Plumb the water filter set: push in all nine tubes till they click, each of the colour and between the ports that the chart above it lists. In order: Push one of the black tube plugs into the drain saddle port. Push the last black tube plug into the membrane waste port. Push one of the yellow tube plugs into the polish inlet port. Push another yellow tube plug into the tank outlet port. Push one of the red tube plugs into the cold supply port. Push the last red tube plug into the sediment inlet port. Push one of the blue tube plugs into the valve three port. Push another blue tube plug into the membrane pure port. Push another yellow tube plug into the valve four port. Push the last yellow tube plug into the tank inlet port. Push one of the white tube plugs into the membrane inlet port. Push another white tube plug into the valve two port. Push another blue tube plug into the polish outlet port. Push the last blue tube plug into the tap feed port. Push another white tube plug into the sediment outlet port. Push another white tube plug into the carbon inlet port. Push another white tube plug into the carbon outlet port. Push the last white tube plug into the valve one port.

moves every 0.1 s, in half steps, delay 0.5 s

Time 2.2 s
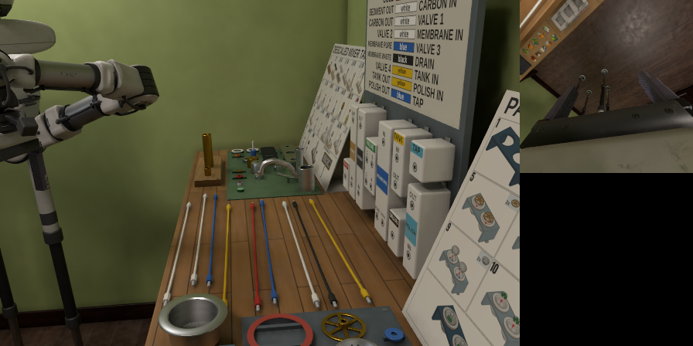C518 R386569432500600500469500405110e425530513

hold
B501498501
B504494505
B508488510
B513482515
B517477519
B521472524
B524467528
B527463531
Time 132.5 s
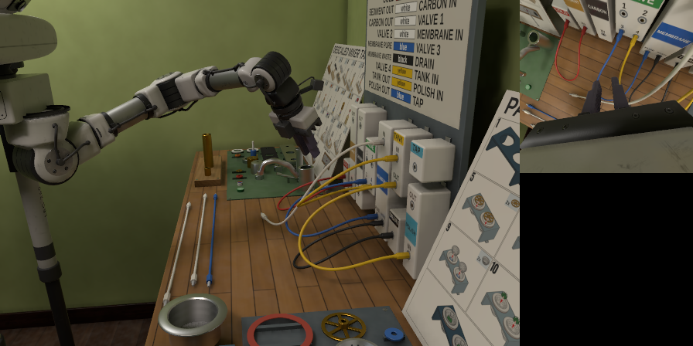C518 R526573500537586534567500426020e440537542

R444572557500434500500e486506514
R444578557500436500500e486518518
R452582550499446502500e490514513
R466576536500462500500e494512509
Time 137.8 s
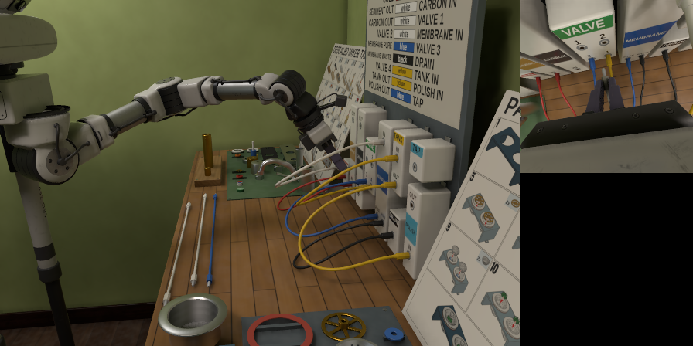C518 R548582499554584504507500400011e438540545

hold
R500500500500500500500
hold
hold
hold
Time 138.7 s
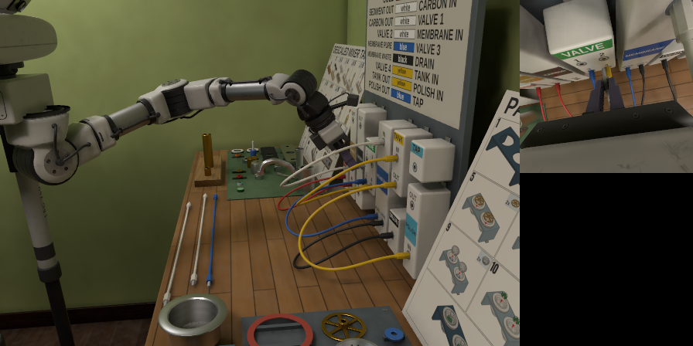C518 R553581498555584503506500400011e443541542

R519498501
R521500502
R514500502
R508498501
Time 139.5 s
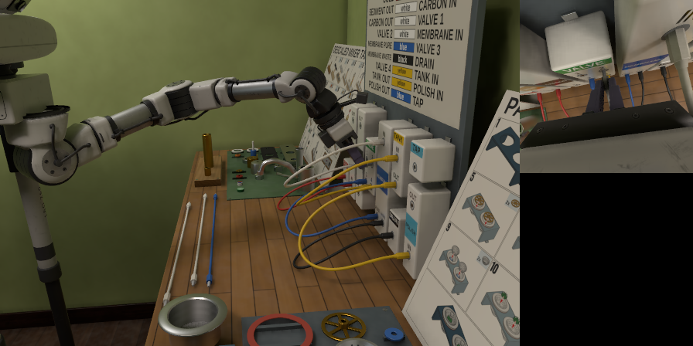C518 R558580497554584503506500400011e446542538

R521498502
R524498503
hold
hold
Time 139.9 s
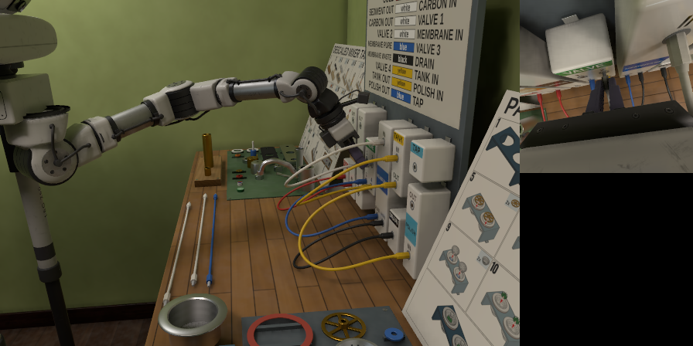C518 R559580497554584503506500400011e447542537

R506498502
R499498502e489494511
R497498501e490492509
hold
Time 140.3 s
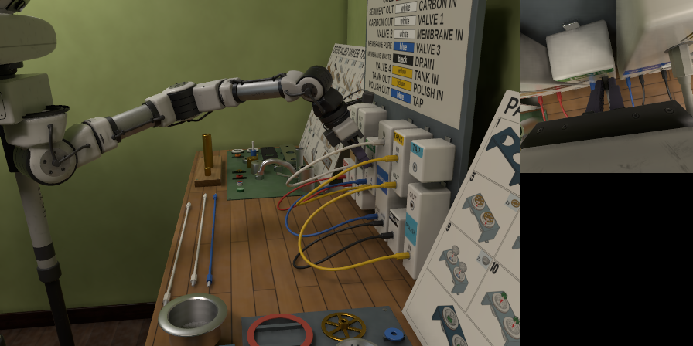C518 R561580498553585503506500400011e449543535

hold
hold
R497498501500500500510
R497498501500500500509
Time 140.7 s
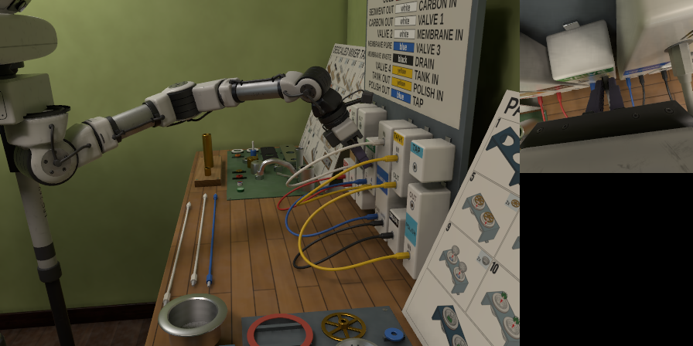C518 R561580498554584503506500400011e448542536

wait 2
R492494499
R475484498
R448472496500502500500
R416468494500510500500e444474548
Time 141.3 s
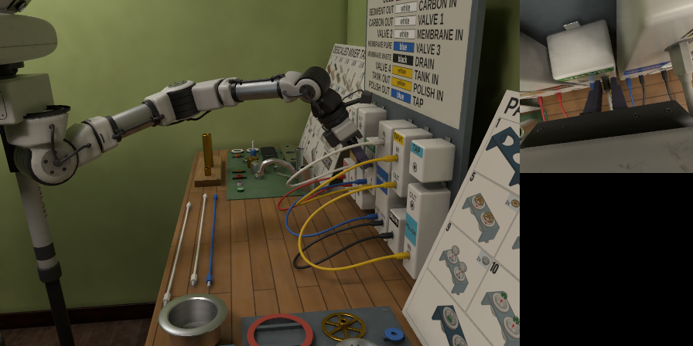C518 R561580498554584503506500400020e448542536

R394472489500520500500e425480562
R380482488499532502500e416496568
R375494484498542504500e415514567
R374504481500550504500e414524562
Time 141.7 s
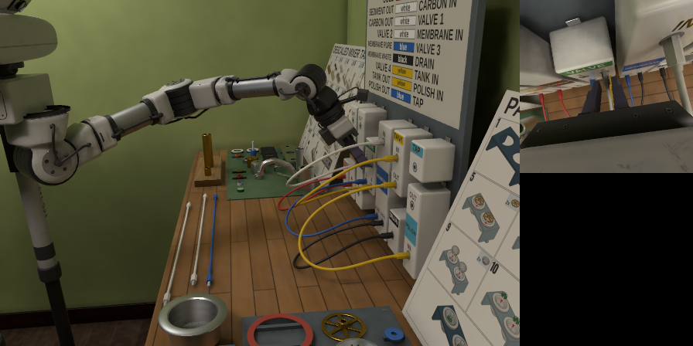C518 R557578498555584503506500400020e446541538

R373510477500554504500e420534554
R375516473500554504500e425542547
R377522467500556504500e432548539
R380526460500558504500e442550532
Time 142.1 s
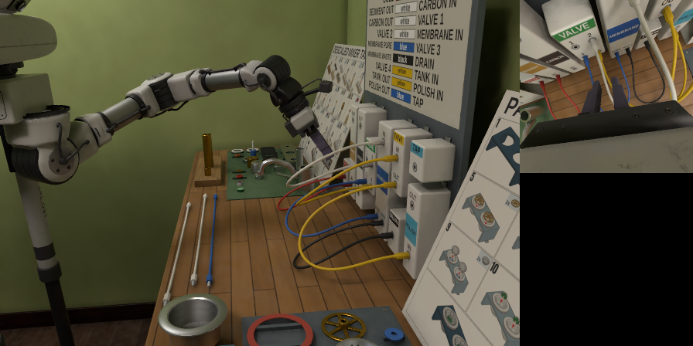C518 R535573496554584494489500401020e432537549

R383532453500560504500e456554523
R388536446500560504500e470554516
R394544437500558504500e483554510
R403548430501558503500e498548504
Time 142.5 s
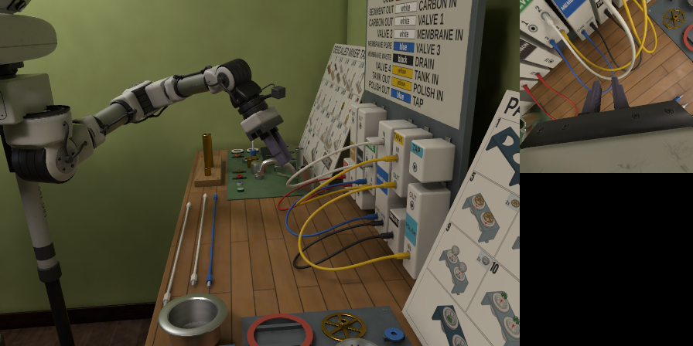C518 R510575491547585476455500411020e415544561

R416554419501556503500e524542495
R433560410501554503500e547538485
R453570410501550503500e563540478
R471580413502546501500e572544471
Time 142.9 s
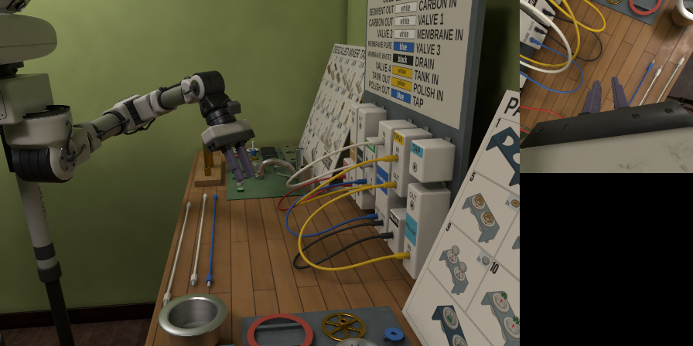C518 R486581481532586460423500437020e406554566

R483582430500538500500e559542472
R492578456500526500500
R497558480500514500500
R499534493
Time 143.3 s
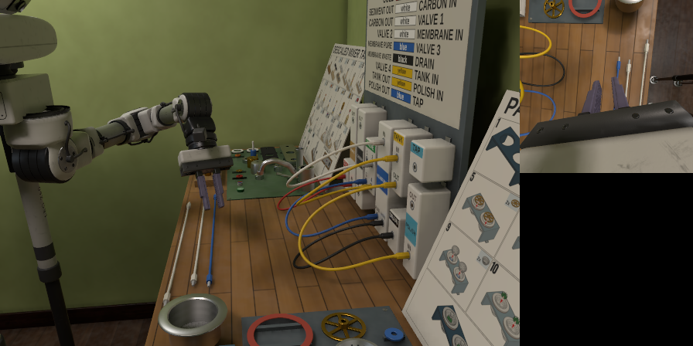C518 R470593465514587452405499470020e409563565

R501514498
hold
hold
hold
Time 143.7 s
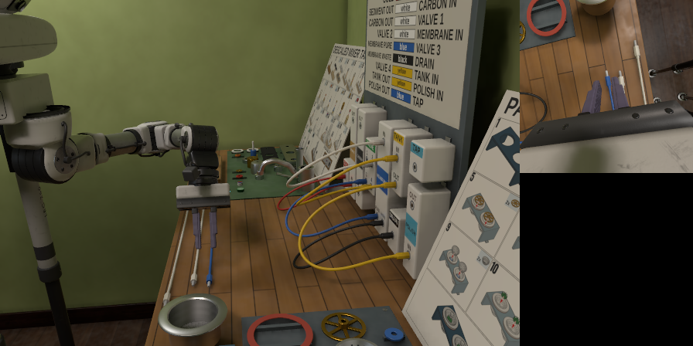C518 R467609452502587450400499494020e421571560

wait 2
R501516498
R503532497
R503550497
R502556496e494526500
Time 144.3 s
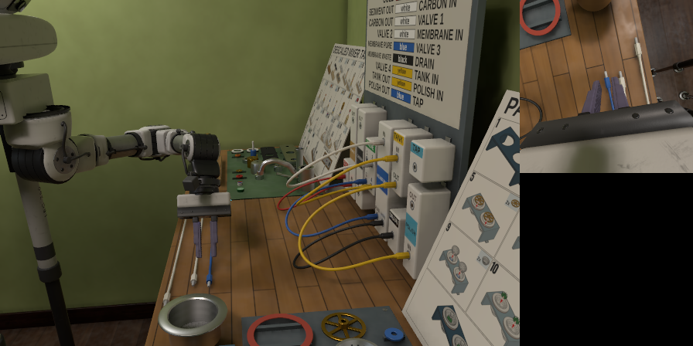C518 R467612452502587450400499495020e422574559

R501548498e493520501
R500532500e496512500
R500518500e497506501
hold
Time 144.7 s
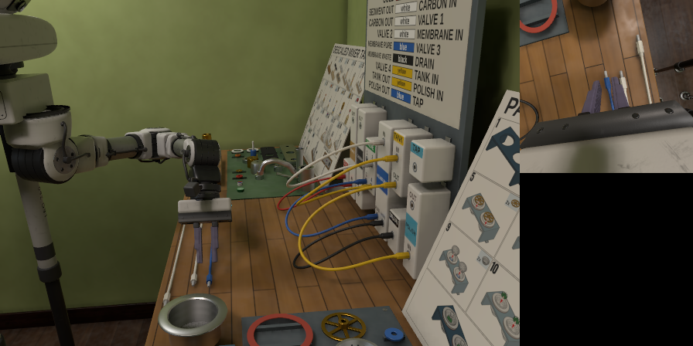C518 R467616451502587450400499495020e422576559

R498502499500500500500
R498502499500500500480
hold
hold
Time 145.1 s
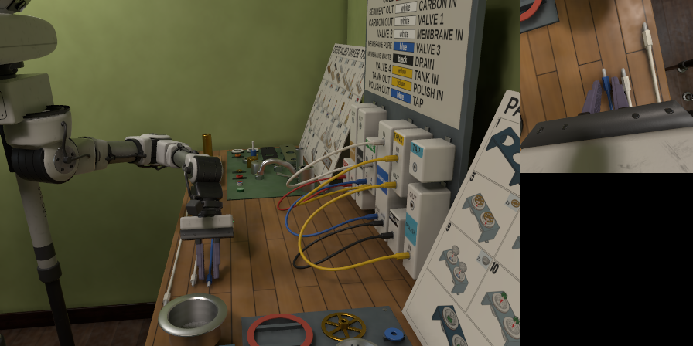C518 R467625451502587450400499495019e421580558

hold
hold
hold
R499480497499498502500
R499456491499494502500
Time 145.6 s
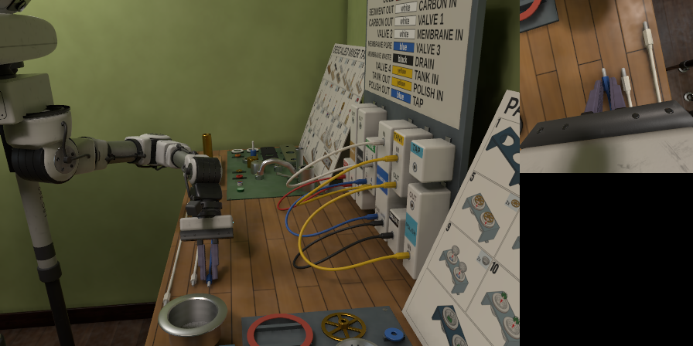C518 R468625451503587450400500495011e420580558

R504428474500482500500
R507412455500470500500e549442481
R514398445500458500500
R524392445500450500500
R553398455498446499500
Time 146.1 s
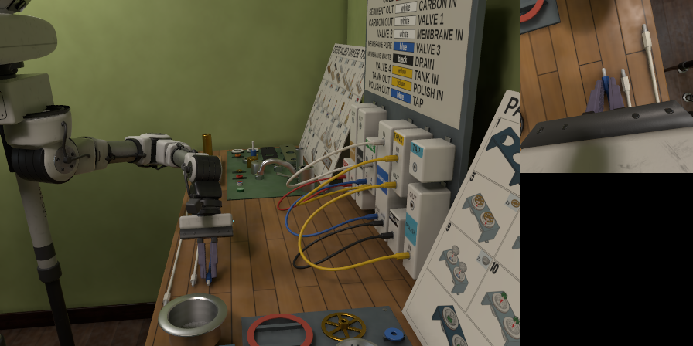C518 R467622451502586450400499494011e421580558

R583412467498442499500e557414450
R607434481500440500500e551424449
R619452488500438500500e548436446
R629468496499438497500e545450443
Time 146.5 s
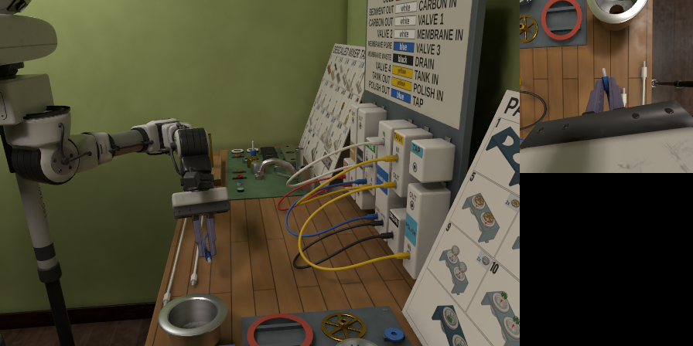C518 R470604442514587453404499470011e429569555

R633478502499438497500e542454439
R633488507501438498500
R633492507501438498500
R635496507501440498500e548480420
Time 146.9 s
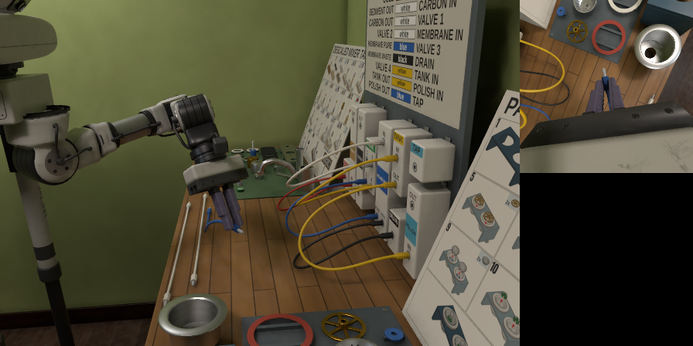C518 R487587436532587462424499435011e442552545

R634498509501444498500e545484415
R634500511501450498500e544496412
R627502511501456498500e541504411
R610504512501470498500e531506424
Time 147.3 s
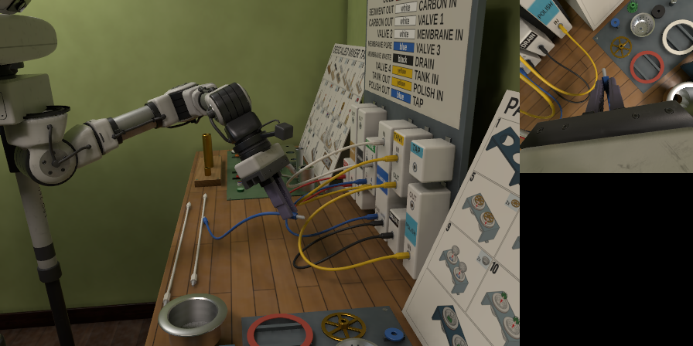C518 R514583436545587479459499409011e451543533

R586504511501486498500
R555504509
R528504505
R509504504502500501500
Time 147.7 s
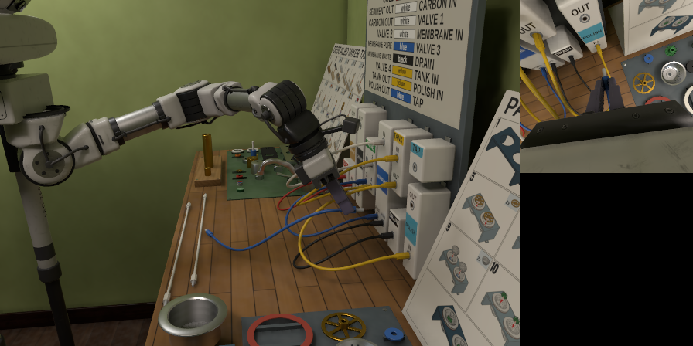C518 R541582437550587497496499400011e460540516

hold
hold
hold
hold
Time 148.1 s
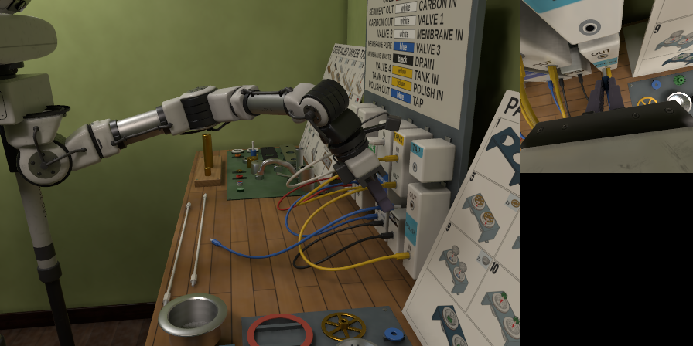C518 R556583438550586502506499400011e465542503

hold
R508498497
R514494493
R516494493
R516498498
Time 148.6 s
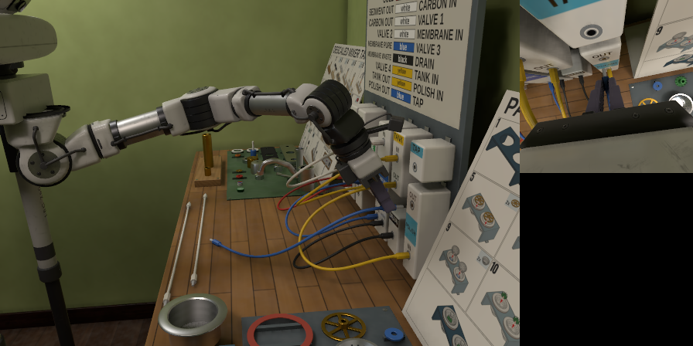C518 R557583438550587503506500400011e466542502

R519500501
R521500502
hold
R508500501
hold
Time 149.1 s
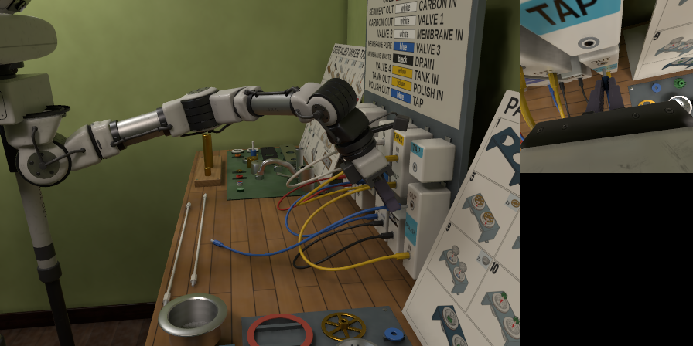C518 R559582437550587503506500400011e466542499

hold
hold
hold
R510500502
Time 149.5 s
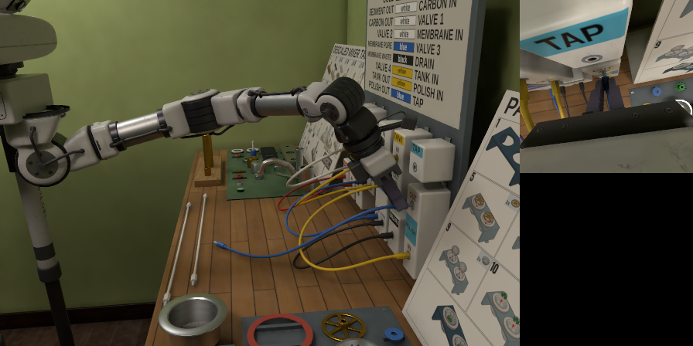C518 R562582437549587503506500400011e467543497

R517500500
R521500502
R525502502
R523502503500500496500
hold
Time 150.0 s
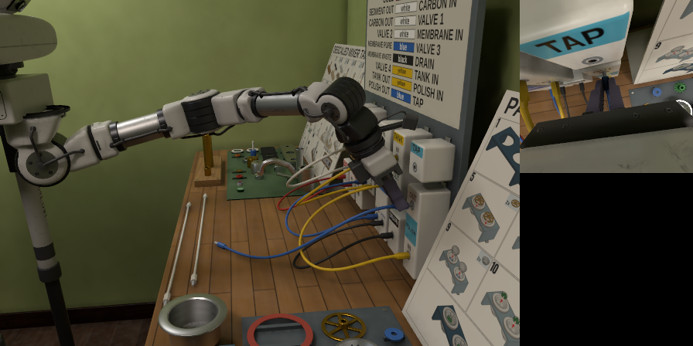C518 R562582437549587503506500400011e467543497

hold
R506502500
R499502502e496492516
R497502501
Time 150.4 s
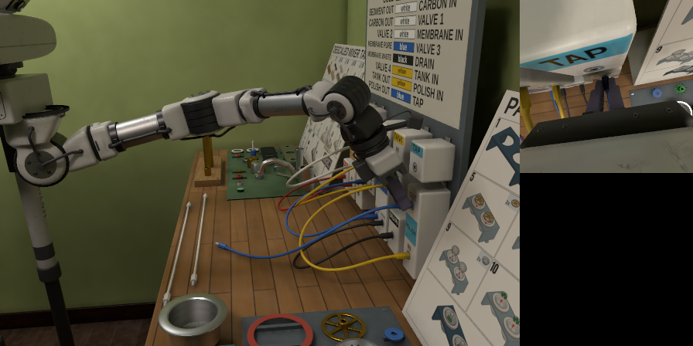C518 R565582437548588503506500400011e468544494

R497500501
hold
hold
R497500501500500500510
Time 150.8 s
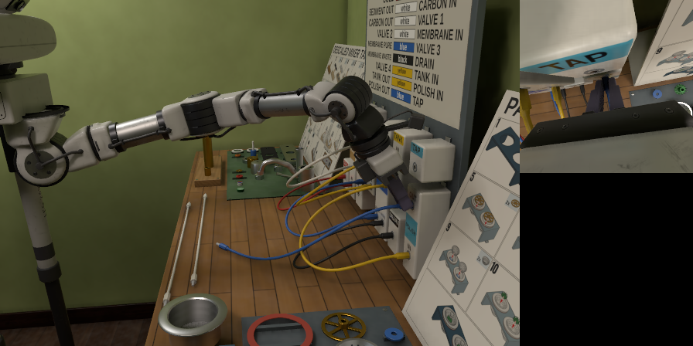C518 R565582437549587503506500400011e468544494

R497500501500500500509
hold
hold
R490494498
R475482498
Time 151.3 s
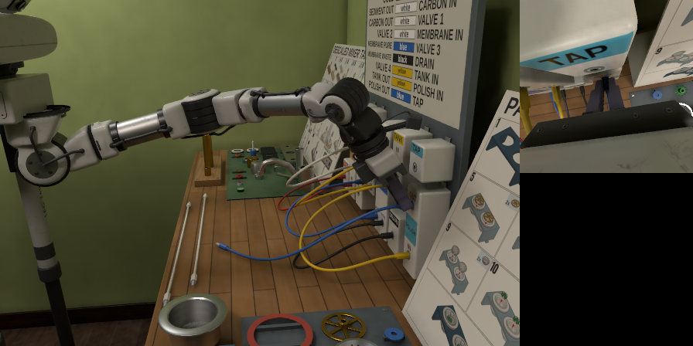C518 R565582437550586503506500400011e468543495

R447472498500496500500
R417468497500490500500e483468543
R394472496499478502500e476458544
R379480496499464502500e478460532
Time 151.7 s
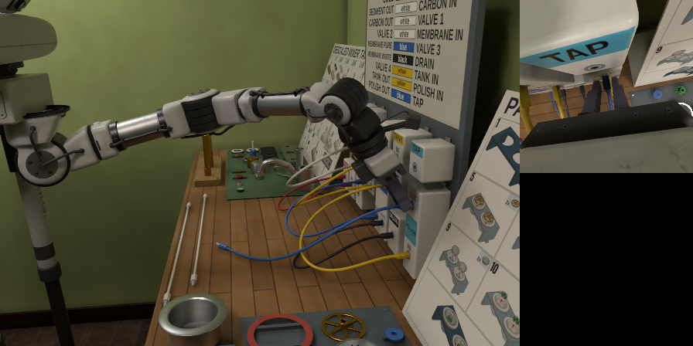C518 R564582438550586503506500400020e467543496

R373492500501454503500e481464520
R370502506501450503500e485468511
R372512513501446503500e488476508
R373518520501442503500e491482505
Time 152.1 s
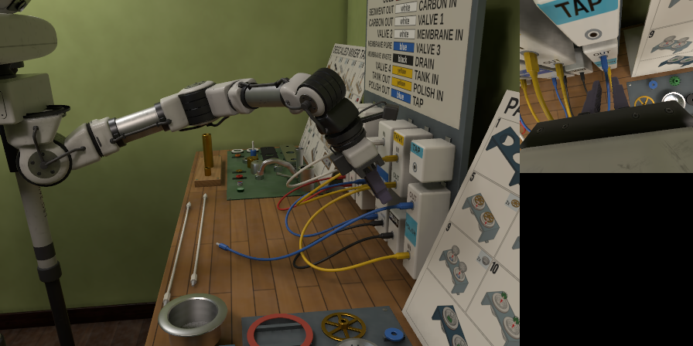C518 R551577437550586505511500401020e465539502

R377524528501440503500e493488506
R379528537499438502500e492494514
R385532550499436502500e491500522
R392538564501436503500e489504532
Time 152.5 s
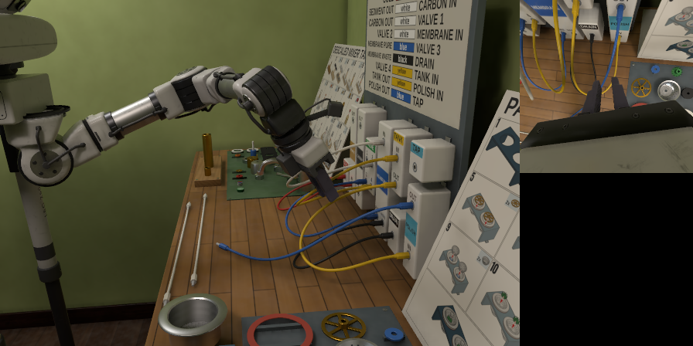C518 R526575438546586521541500409020e461531507

R405542576501438503500e480498544
R415546587501440503500e466480553
R429550596499440502500e458484561
R443554604499442502500e456500571
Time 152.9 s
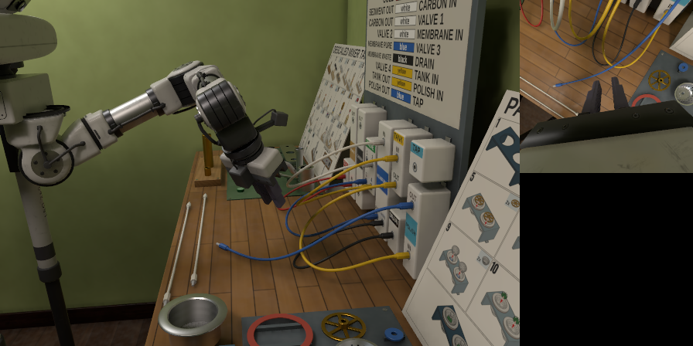C518 R501580444534587537575499434020e459528510

R457562606499446502500
R469570602499450502500
R480572582502460501500
R489570554502472501500e487528532
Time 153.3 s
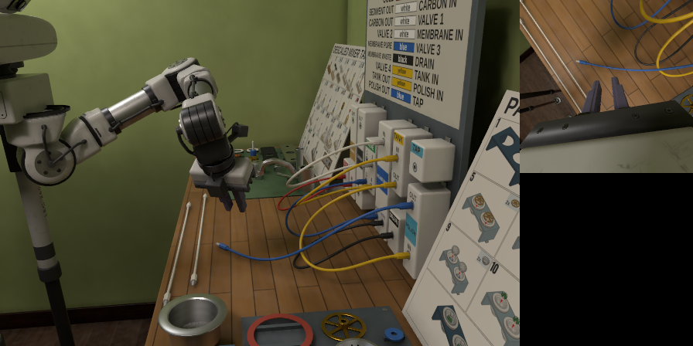C518 R482589460515586548596500470020e454527518

R496556526500486500500e496510509
R500534511500494500500e501498498
R500514504e500490494
hold
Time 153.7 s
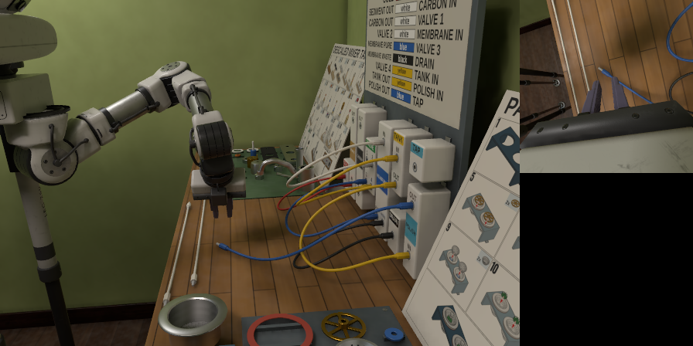C518 R474602481496587550600500507020e446530533

hold
R501500498
hold
hold
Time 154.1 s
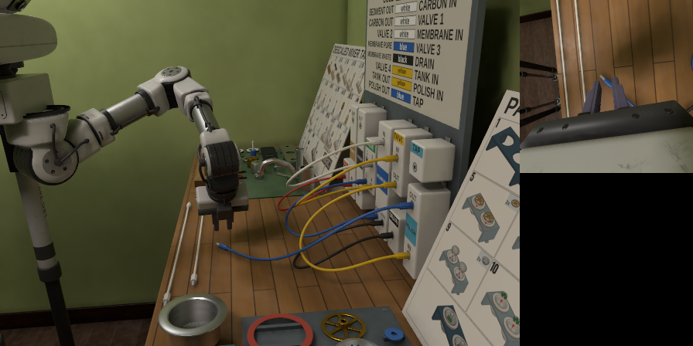C518 R473611486491586550599501517020e444533537

hold
R499516502500504500512
R501532503500508500500
R501550503500512500500
R502556501500510500500
R500550500500506500500
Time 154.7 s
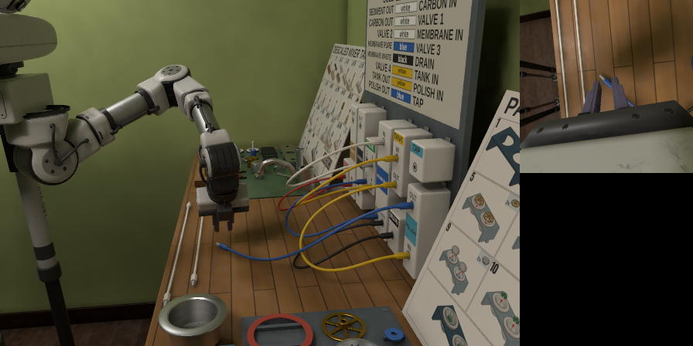C518 R473612486491586549599501517020e444532536

R500534500
R500516500
hold
R500502500
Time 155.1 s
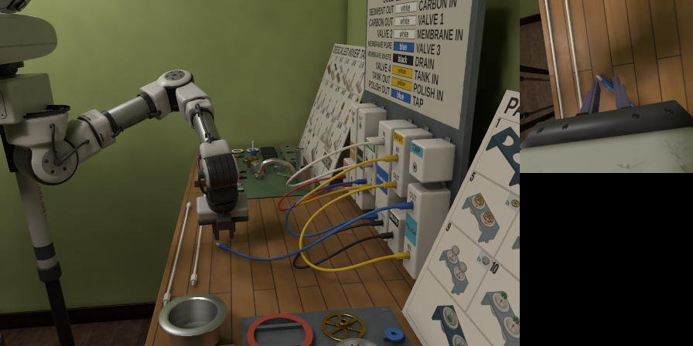C518 R473619487494586550599501511030e445536537

R500502500500500500468
hold
hold
hold
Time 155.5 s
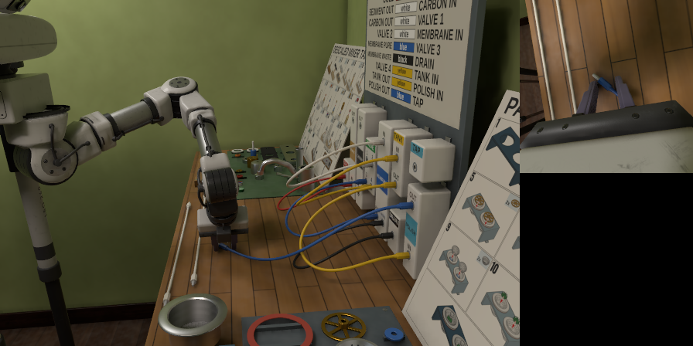C518 R473625487495586550600501510031e447540536

hold
hold
hold
hold
hold
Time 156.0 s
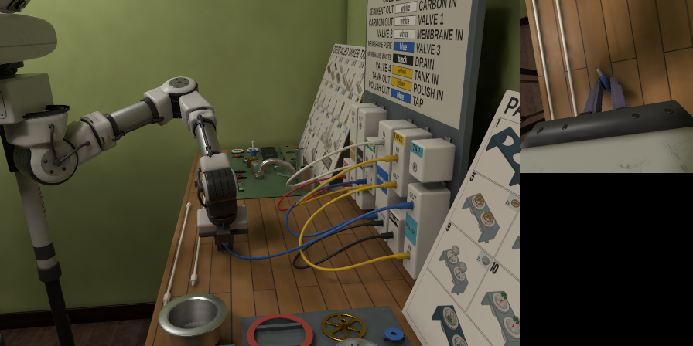C518 R473625487495586550600500510012e447540536

hold
hold
R500480500e493482501
R500454500497502501500e484466502
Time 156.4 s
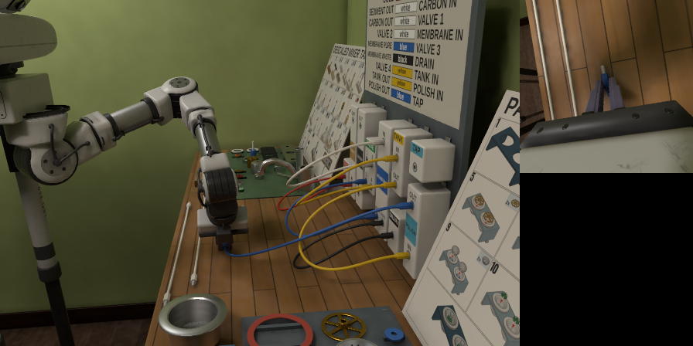C518 R473625487495586550600500510011e447540536

R501418498500510500500e474446507
R501392498500520500500e465436507
R502374494500530500500e458430507
R503370493500534500500e455434505
R506368490502538501500e456438502
R510368485502540501500e459446501
